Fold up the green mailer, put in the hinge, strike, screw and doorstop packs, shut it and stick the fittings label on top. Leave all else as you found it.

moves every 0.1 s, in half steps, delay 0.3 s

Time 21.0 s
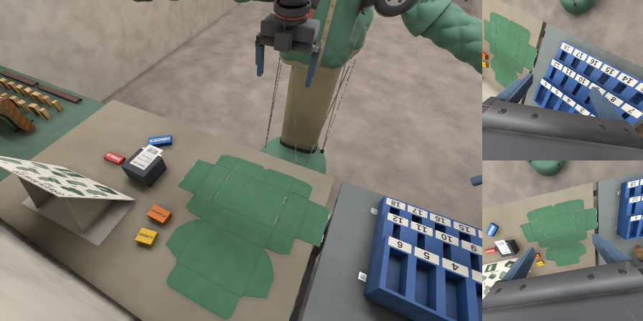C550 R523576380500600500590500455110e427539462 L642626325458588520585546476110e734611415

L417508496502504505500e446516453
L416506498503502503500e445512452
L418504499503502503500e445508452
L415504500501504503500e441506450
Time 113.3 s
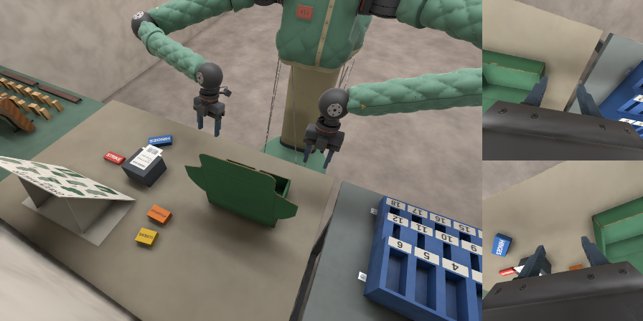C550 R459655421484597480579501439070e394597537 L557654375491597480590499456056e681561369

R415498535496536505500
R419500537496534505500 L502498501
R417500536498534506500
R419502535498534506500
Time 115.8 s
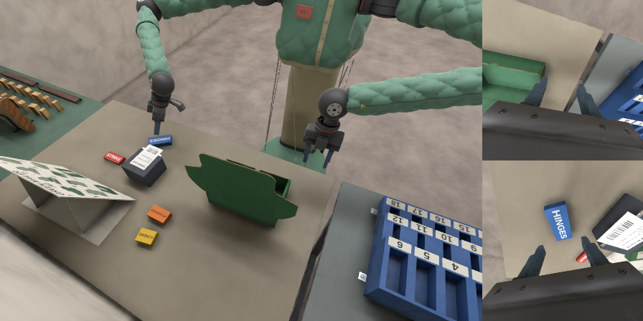C550 R404668443463593494514500401070e394592566 L557654375491597480590499456056e681561369

R496516500e498506484
R489536500502498501500e498510484
R485546500
R487546501500498500500
R490558502
R491560500
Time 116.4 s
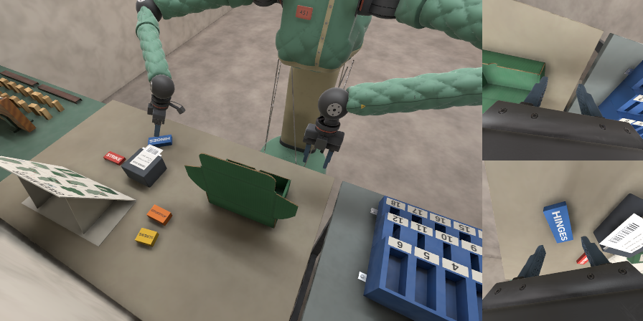C550 R402672443463593495515500401070e394592566 L557654375491597480590499456056e681562369

R494550499
R496532498
R502514501
hold
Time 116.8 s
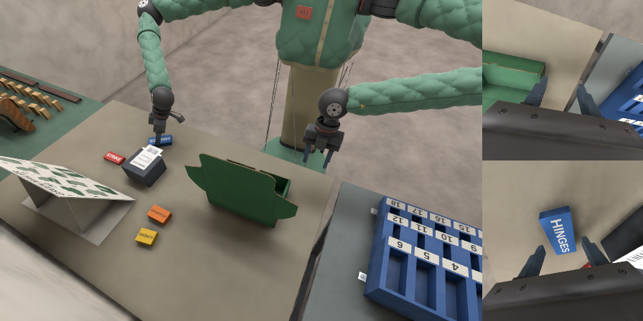C550 R399685443463593495515500401070e394596564 L557654375491597480590499456056e681562369

hold
R502496501
hold
hold
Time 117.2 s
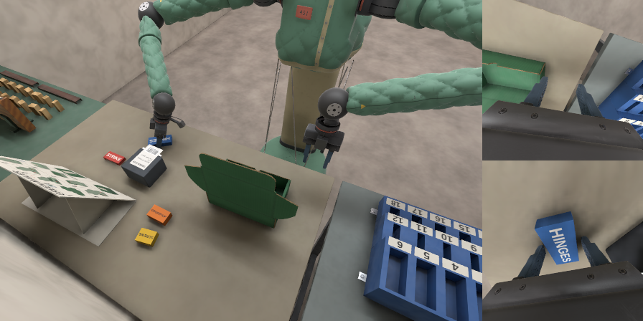C550 R399690443463593494515500401070e395598563 L557654375491597480590499456056e681562369

hold
R500496500
hold
R502496501
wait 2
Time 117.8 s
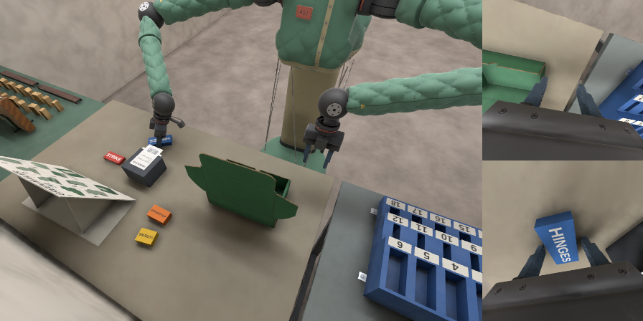C550 R398690442463593494515500401070e395598563 L557654375491597480590499456056e681562369

R502496501500500500476
hold
hold
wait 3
R506484502500500500495
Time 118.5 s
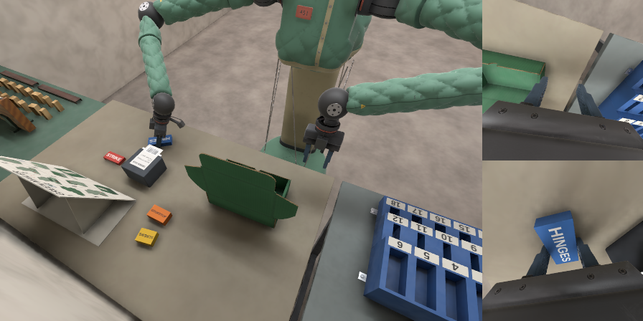C550 R398690442463593494515500401050e395598563 L557654375491597480590499456056e681562369

R507460503
R510432502
R516406503
R514414502
R508456501
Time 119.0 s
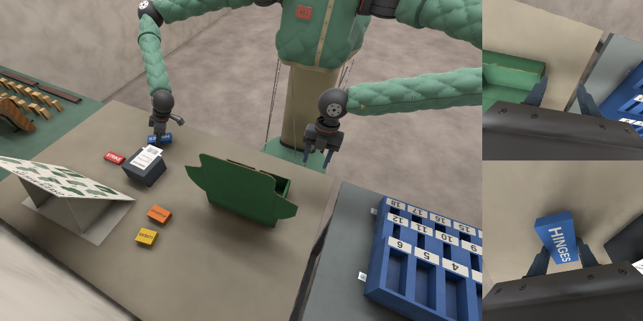C550 R399685443464593495515500401050e394597564 L556654375491597480590499456056e681562369

hold
hold
hold
hold
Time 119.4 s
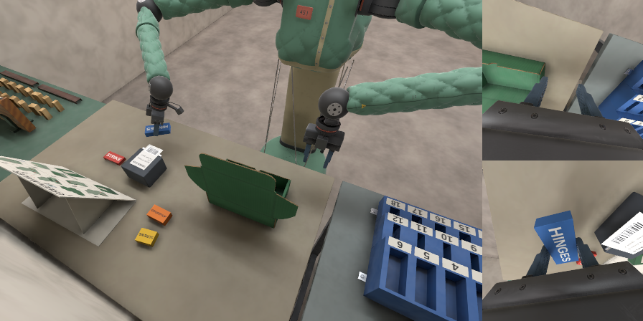C550 R401672443464593494515500401049e394592566 L557654375491597480590499456056e681562369

hold
R506492502
hold
hold
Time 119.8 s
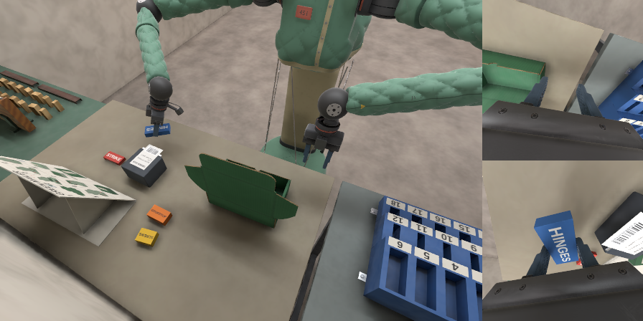C550 R401673443464593495515500401049e394592566 L556654375491597480590499456056e681562369

hold
R539480476500490500500
R576464450500482500500e496514439
R590458439499480502500e498518425
R587458440499480502500e500518424
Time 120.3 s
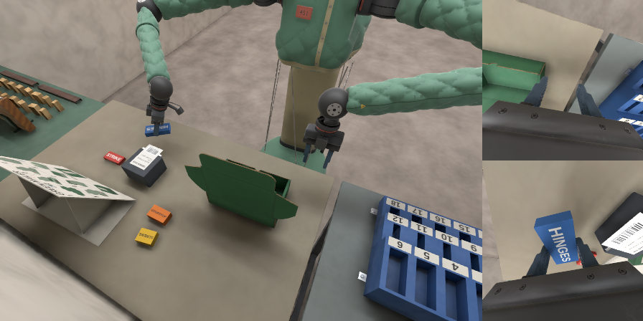C550 R401672443464593495515500401049e394592566 L557654375491597480590499456056e681562369

R588460442500478500500e502516420
R588462442500478500500
R589466441500478500500
R590472439500478500500
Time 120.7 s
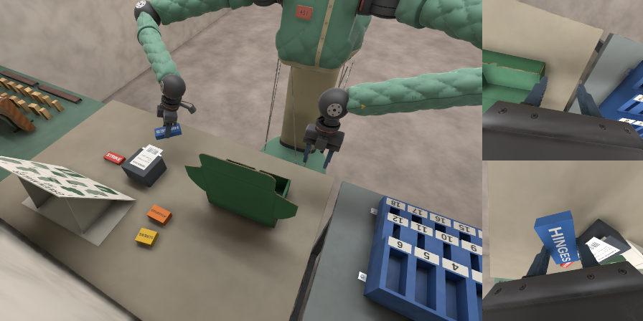C550 R418665431464593489529500404049e393595554 L557654375491597480590499456056e681562369

R593482438500478500500
R594488439498478499500
R595492437498478499500
R593494438500478500500
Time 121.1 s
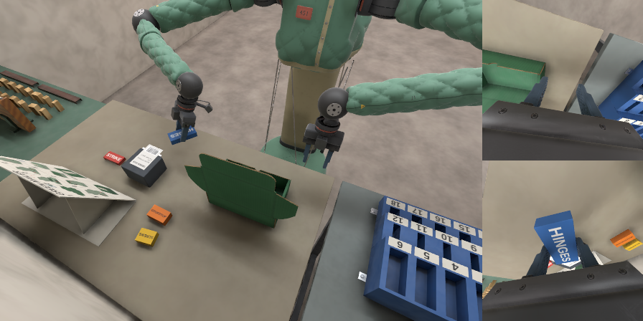C550 R437659418466593484545501411049e395598537 L556654375491597480590499456056e681562369

R594494439500476500500
R594496440500478500500
R592496440498478499500
R594494439498478499500
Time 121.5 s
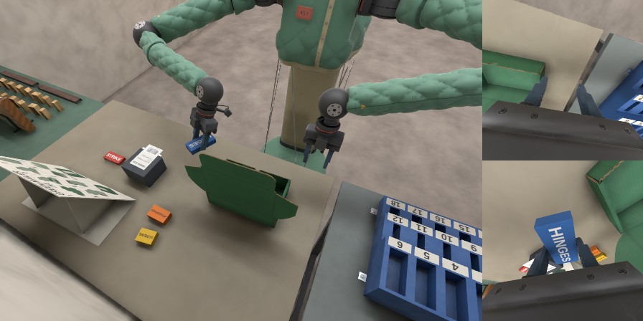C550 R457658404470593478559500420049e399603518 L557654375491597480590499456056e681562369

R592494440500478500500
R592496440500478500500
R594496439498476499500
R594494440498476499500
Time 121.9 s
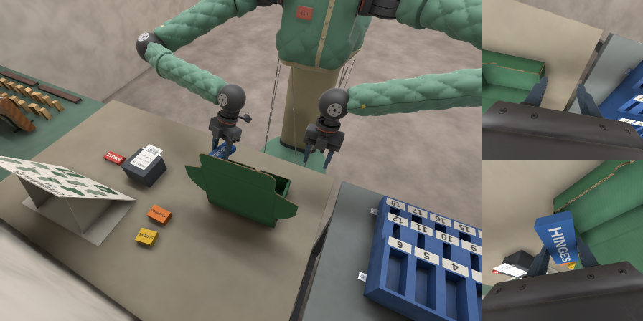C550 R477658390474593473572500431049e407607498 L557654375491597480590499456056e681562369

R594494440500478500500
R588500442500478500500
R575520448498480499500
R559536456498484499500
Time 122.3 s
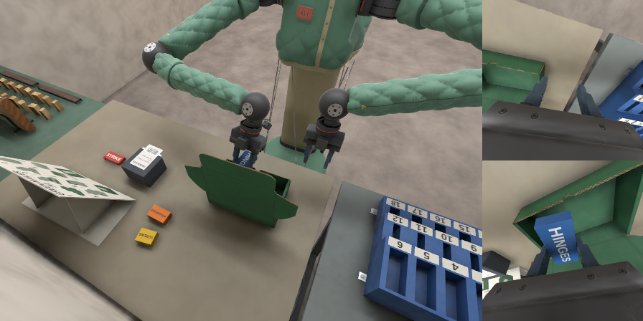C550 R498658376479593469583500444049e417608480 L557654375491597480590499456056e681562369

R532528477
hold
R498496504
hold
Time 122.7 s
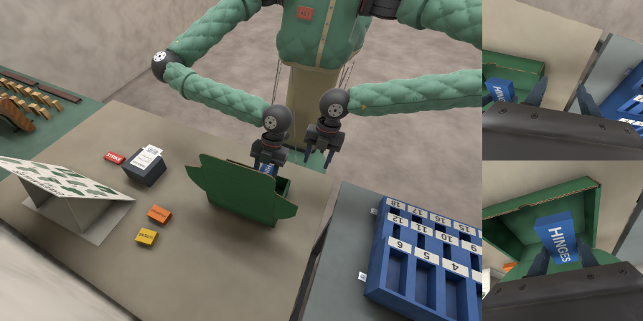C550 R514663364484593466590500457049e428610466 L557654375491597480590499456056e681562369

hold
hold
hold
hold
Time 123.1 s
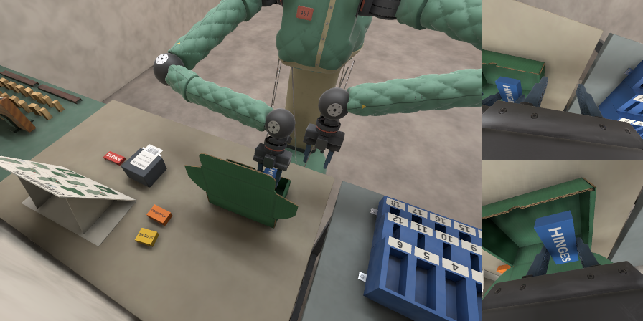C550 R516664363484593466590500457049e430611465 L557654375491597480590499456056e681562369

R494496504
hold
hold
hold
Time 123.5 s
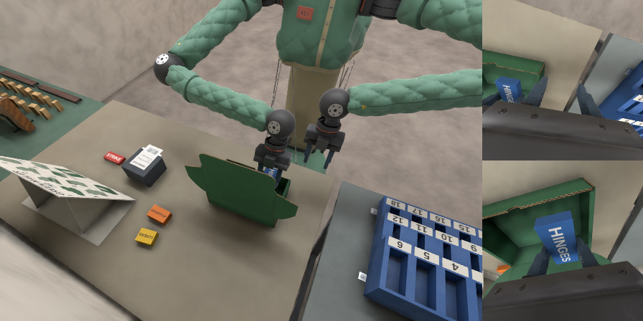C550 R516664363484593466590500457049e429611465 L557654375491597480590500456056e681562369

R496516498
R492536492
R491546490
R491544490
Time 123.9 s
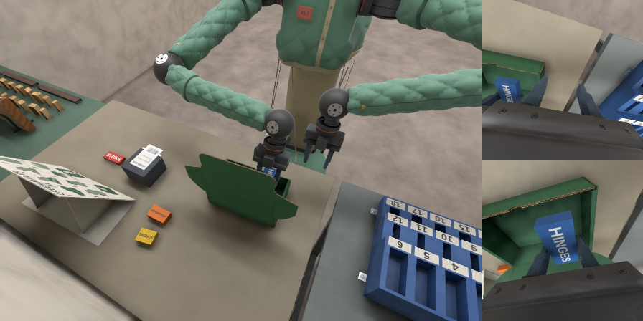C550 R515664363484593466590500457049e429611465 L557654375491597480590499456056e681562369

R492556492
R493566495e519540502
R495556496
R497544497
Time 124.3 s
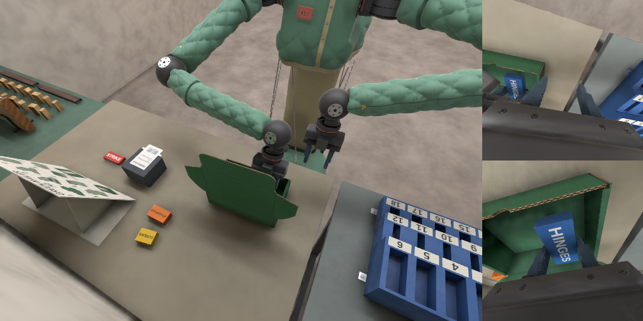C550 R514674360484593466590500457049e431615466 L557654375491597480590499456056e681562369

R496526498
R499514502
R499504502
hold
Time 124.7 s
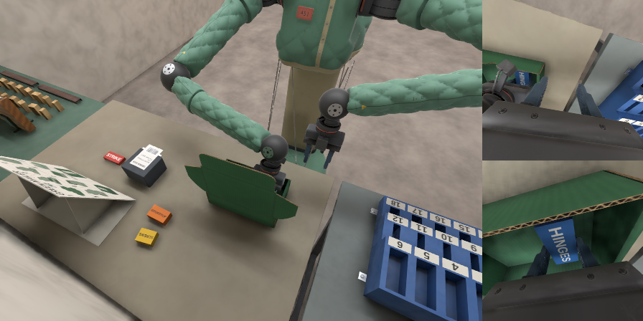C550 R513687359484593466590500457049e433621467 L557654375491597480590499456056e681562369

hold
R499500502500500500510
R499500502500500500508
hold
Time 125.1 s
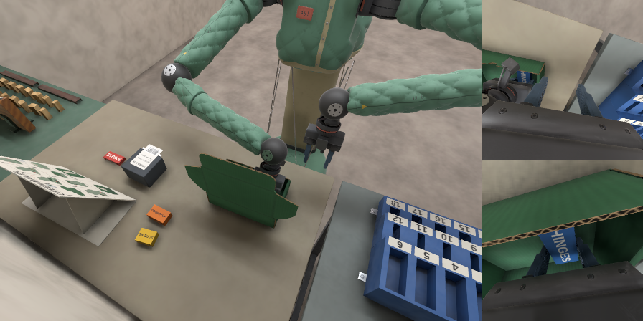C550 R512689358484593466590500457050e433622467 L557654375491597480590499456056e681562369

hold
R500490504
R502452510
R503410514
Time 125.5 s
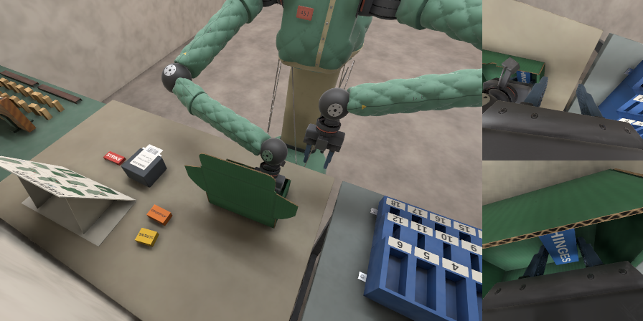C550 R512690358484593466590500457058e434622467 L557654375491597480590499456056e681562369

R496392518501502498500
R483394523501506498500e478464506
R454414530502514496500
R426436535502522496500
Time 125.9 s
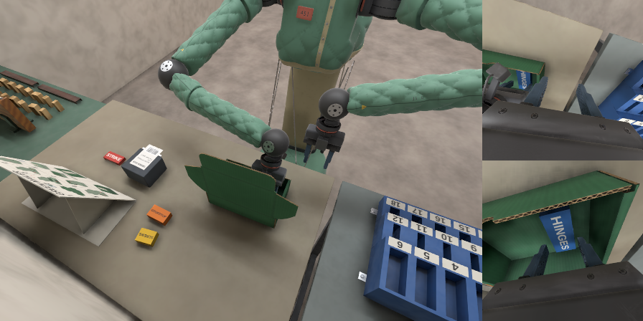C550 R513677360484593466590500457058e432618466 L557654375491597480590499456056e681562369

R405458537502526496500
R401472537502528494500
R398480539502528494500
R398480539502528494500
